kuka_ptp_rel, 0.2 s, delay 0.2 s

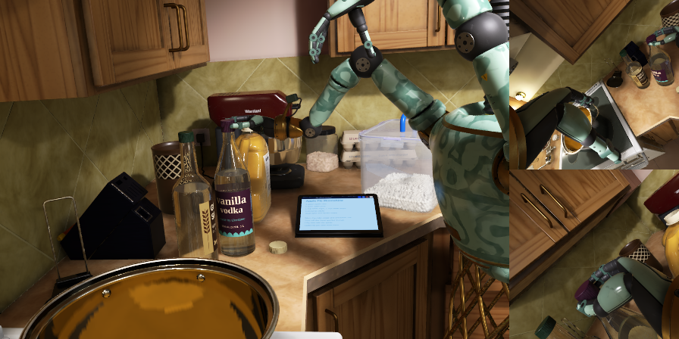R joints 142 9 -27 106 -17 59 110, 544 -338 1252, 91 42 4, 42 -91 0, 31, tips 13 14 104, 18 58 106, 3 58 105. L joints 163 -13 64 27 136 107 -141, 329 -13 1414, 0 0 -100, -100 0 0, 81, tips 13 10 103, 18 -89 104, 3 -89 105. Torso joints 787. Camera 514 840 1448, -2 -97 -26, -100 4 -7

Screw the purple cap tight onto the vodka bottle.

R: PTP_REL {A1 -1.10, A2 -5.76, A3 0.18, A4 0.41, A5 11.42, A6 -2.50, A7 -2.38}
R: GRIP(16.6)
L: PTP_REL {A1 -0.42, A2 -0.94, A3 -0.16, A4 -2.07, A5 -0.17, A6 0.77, A7 -0.77}
SET_torso({t1 -0.9})
